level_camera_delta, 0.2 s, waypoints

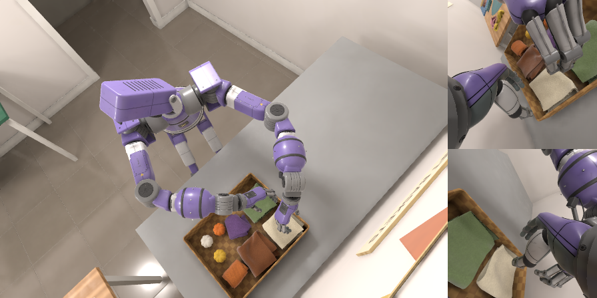R -49 1149 278, 41 88 -24, 72 -15 68, 56, tips 15 11 125, 21 83 125, 4 83 125, -13 82 122. L 47 1147 208, 36 92 -17, 72 -16 67, 55, tips 15 -12 125, 21 -82 125, 4 -82 125, -13 -82 121. Base. Camera 1311, -17 89 42, 98 19 0

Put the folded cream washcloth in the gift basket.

R470485503501499505506t500497500i500503500m500503500r500504500 L494484516500499503507t500504500i500497500m500497500r500495500 B500500500
